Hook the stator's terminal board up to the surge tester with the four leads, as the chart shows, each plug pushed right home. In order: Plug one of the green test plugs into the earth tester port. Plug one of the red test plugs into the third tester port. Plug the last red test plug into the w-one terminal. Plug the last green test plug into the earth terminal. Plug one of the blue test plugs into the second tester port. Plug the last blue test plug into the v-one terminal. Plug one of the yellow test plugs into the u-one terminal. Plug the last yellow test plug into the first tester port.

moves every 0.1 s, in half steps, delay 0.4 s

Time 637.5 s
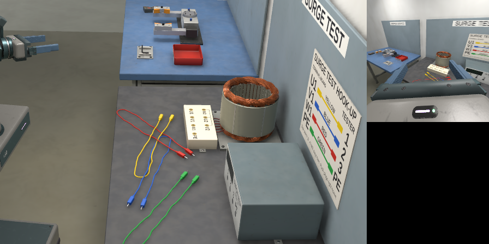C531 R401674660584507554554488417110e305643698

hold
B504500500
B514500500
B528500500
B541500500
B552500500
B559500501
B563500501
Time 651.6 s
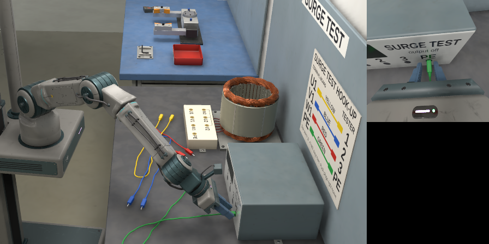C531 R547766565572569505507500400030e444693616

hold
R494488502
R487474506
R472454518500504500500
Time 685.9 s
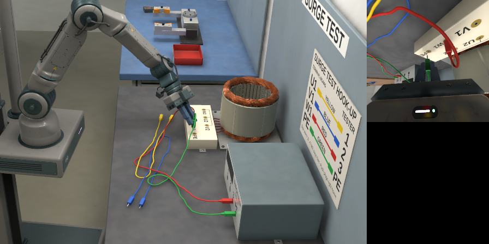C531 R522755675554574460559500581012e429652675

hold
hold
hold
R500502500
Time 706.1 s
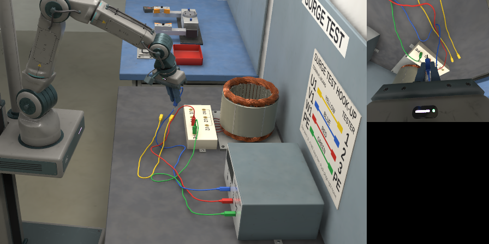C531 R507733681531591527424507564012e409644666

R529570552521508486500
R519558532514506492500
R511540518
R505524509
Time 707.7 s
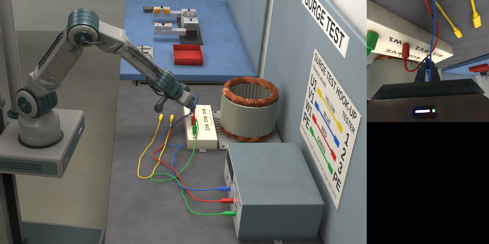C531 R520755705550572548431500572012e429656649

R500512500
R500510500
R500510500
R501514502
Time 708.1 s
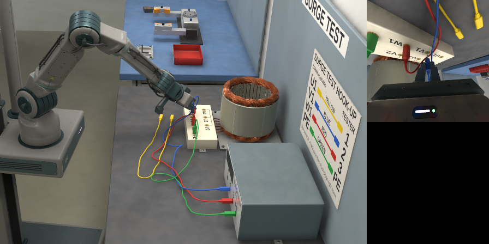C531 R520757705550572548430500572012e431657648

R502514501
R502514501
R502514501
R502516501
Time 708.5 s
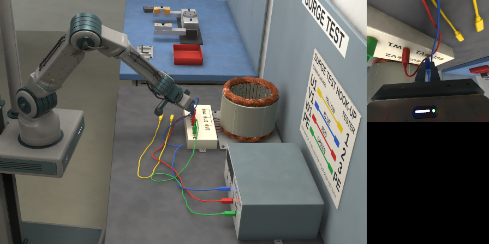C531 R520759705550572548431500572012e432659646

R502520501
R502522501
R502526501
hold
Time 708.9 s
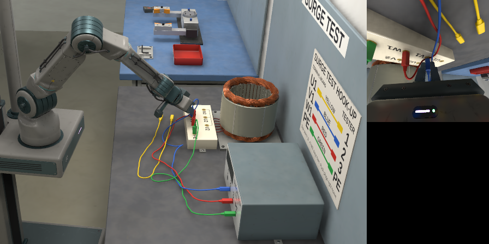C531 R520761705550572548430500572012e433660644

R502526501
hold
hold
hold
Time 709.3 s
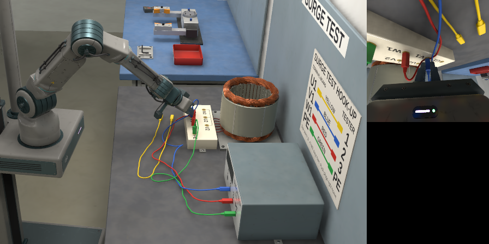C531 R520761705551571549430501572012e434662641

R502528501
hold
hold
hold
hold
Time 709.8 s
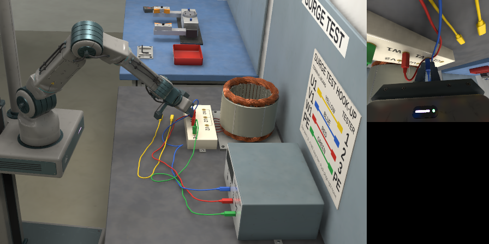C531 R520761705551571549430501572012e434662641

R502520501
R502506501
R503482503499500502500
R503456503
R503430503501500496500
R502422501503500495500
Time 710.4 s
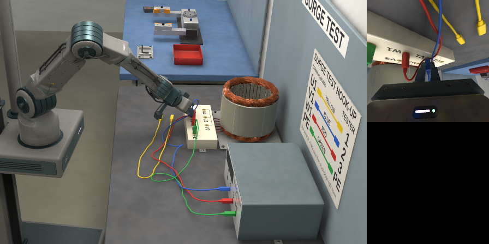C531 R520761705551571549430500572012e433661642

R502436499503500497500
R500452500
R501470502501498498500
R500484500
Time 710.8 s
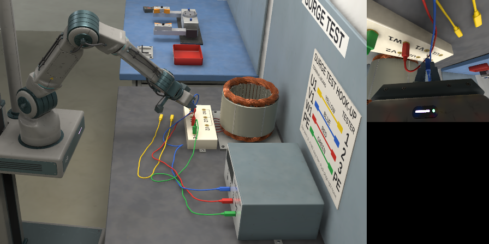C531 R520751706551571549430501572012e426654650

R502494499
hold
hold
hold
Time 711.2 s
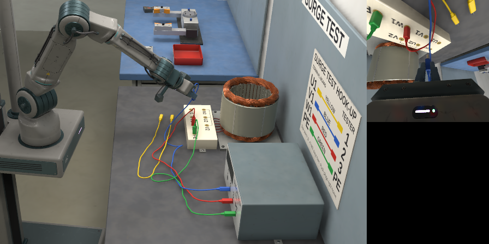C531 R520742705552569550430501571012e421651653

hold
hold
hold
R503506505
R509516510
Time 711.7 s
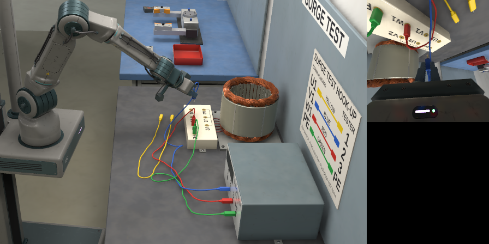C531 R520741705552569550430501571012e421651653

R517530518499502502500
R520542521
R515552517499500502500
R504554501499500502500
R487544481497500503500
R471532469
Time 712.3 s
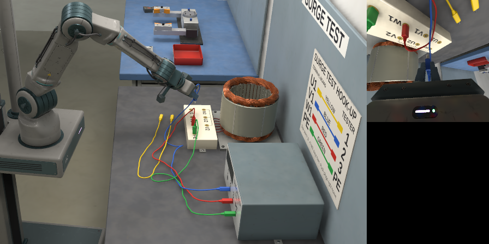C531 R523746708551570550430500572012e427654653

R466516466
R470506467499500502500e478492481
R479502477e481490497
R487500489e489494499
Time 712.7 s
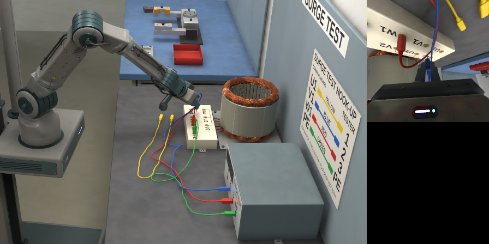C531 R522756707550572549430500572012e431658648

R494500493e496498499
R499500496
hold
hold
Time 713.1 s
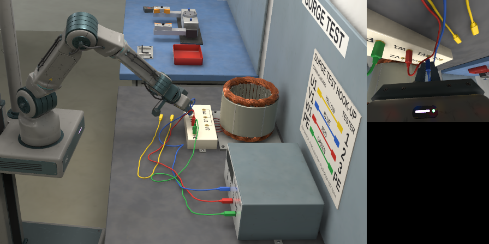C531 R517757701549573548430500571012e428657645

R500500500
R503500503
R506498507
R511496511
R512494515
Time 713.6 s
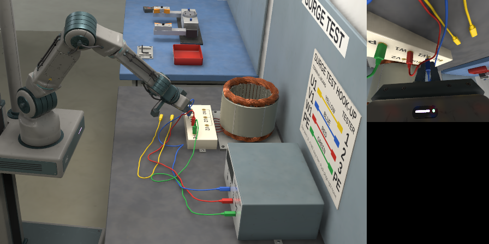C531 R516757701549573548430500572012e428657645

R512494515
R511496511
R508496508
hold
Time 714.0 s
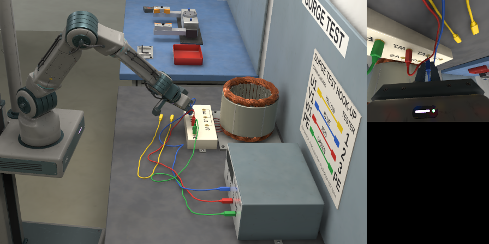C531 R518757703549573548430500571012e429657647

hold
R500500500
hold
hold
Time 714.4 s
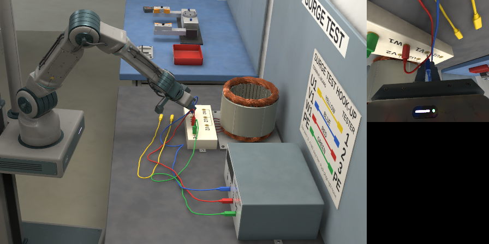C531 R520756705549573548430500572012e430656649

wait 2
R500502500
R500506500
R500508500
R500510500
R500512500
R499512498
R499514498
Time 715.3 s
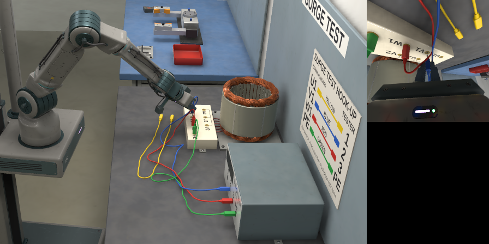C531 R520757705549573548430500572012e431657648

R502514501
R502514499
R502514499
R502516499
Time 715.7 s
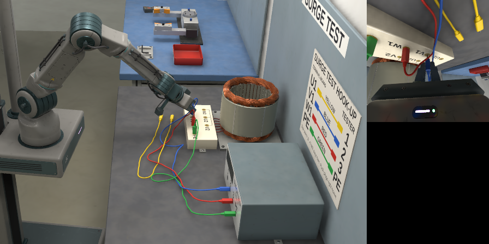C531 R520759705549573548430500571012e432659646

R502518501500500500500
R502518501
R502520499
R502522499
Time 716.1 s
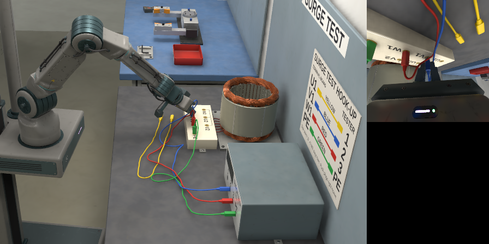C531 R520761705549572548430500571012e433660644

hold
R502524501
hold
hold
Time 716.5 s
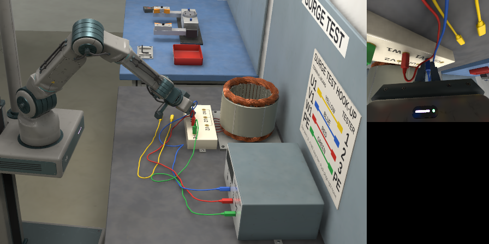C531 R520761705550572549430500571012e434662642

R500514500
R498508501
R498506499
R498506499499500502518
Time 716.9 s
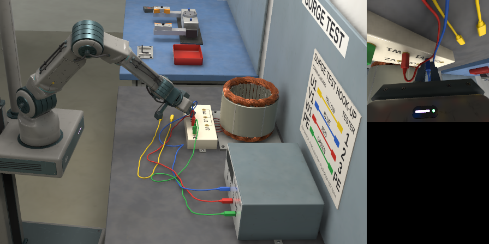C531 R520761705550571549430500571012e434662641

hold
hold
hold
hold
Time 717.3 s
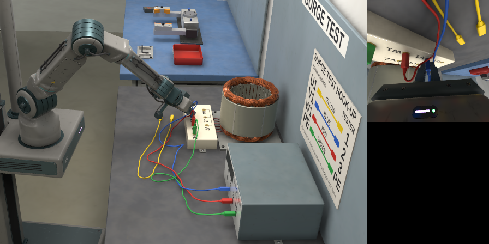C531 R520762705550572548430500571020e433661643

hold
R494490493
R484476488500498500500
R468460488500488500500
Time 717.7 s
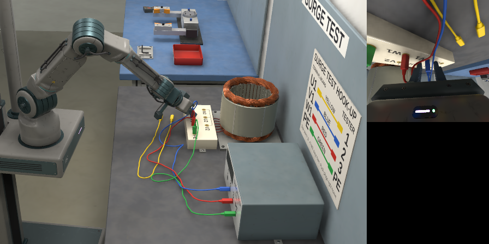C531 R519762705549573548430500571030e433661643

R455448494499476502500e448458531
R448448514497460503500e457462541
R446458537495444503500
R451484557493436504500
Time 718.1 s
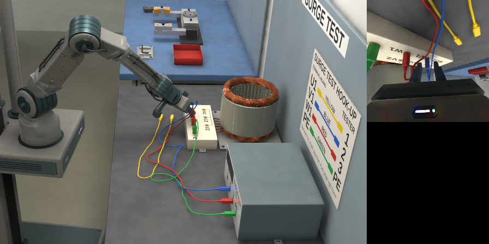C531 R516757703547573550428500569030e428657644

R459508565493436504500
R471526560495446503500
R481530544496462501500
R488524526498478501500
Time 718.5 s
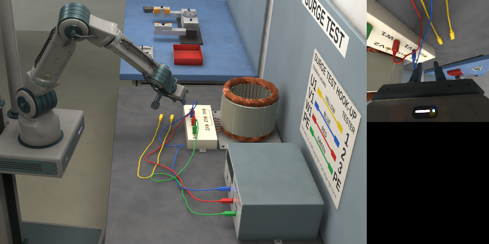C531 R505749709526576560408500539030e423652651

R495516512498490501500
R499508504
hold
hold
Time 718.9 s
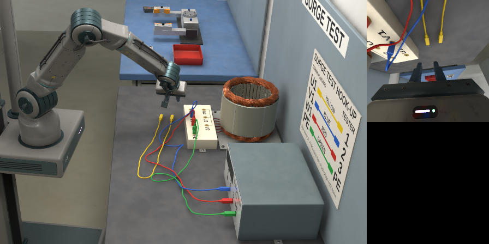C531 R501754719506578563401500510030e432657652

hold
hold
hold
hold
R499536498
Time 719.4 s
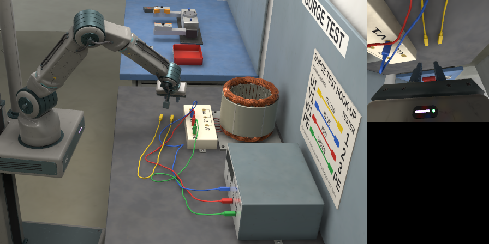C531 R500755720505578562400500509030e433658652

R499570498
R501576498500498500500
R501560496
R499544496
R499532498
R500522500
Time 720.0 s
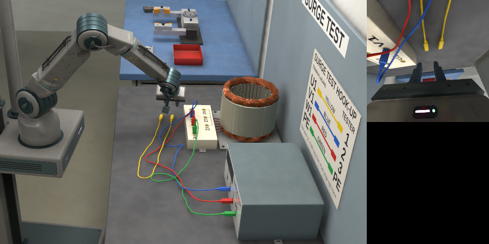C531 R500765719505578562400499509030e439663650

R500518500
R499514498
R500510500
R500506500
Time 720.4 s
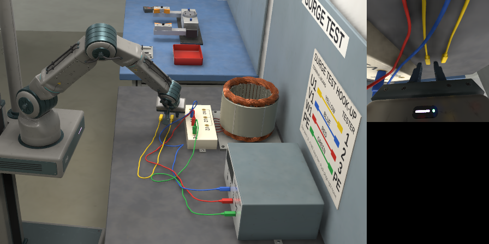C531 R501774719505578562400500508030e443668648

R500506500498500501500
hold
hold
R500506500500500500470
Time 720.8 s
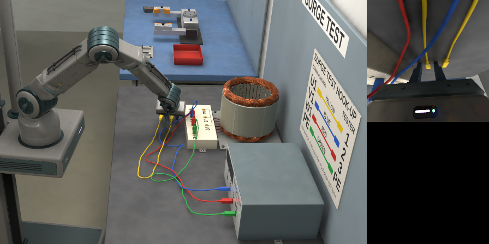C531 R501776719505578563400500508030e445669647

hold
hold
hold
hold
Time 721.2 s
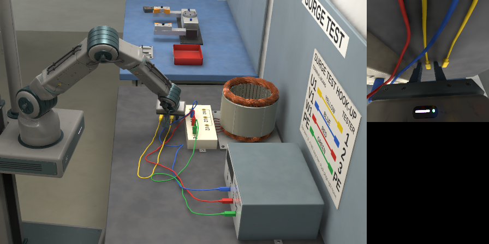C531 R501776719505578562400500508013e444669647

hold
R501494502498498499500
R501480502495494495500
R502460501490484484500
R506448498483472474500
R512448497474460464500
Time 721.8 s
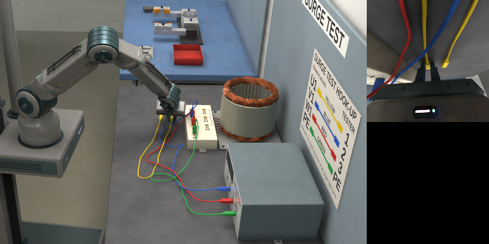C531 R501776719505578562400500508012e444668648

R516454498468454457500
R518460497465450454500
R520464497464448452500
R522470498464448452500
